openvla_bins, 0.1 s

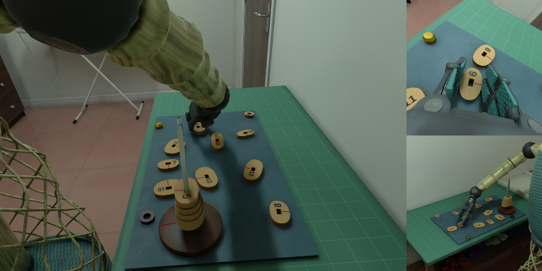R -19 -50 915, -19 23 95, 95 -21 24, 41. Camera 498, -5 -84 -54

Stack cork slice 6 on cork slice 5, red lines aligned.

128 119 118 129 141 136 80
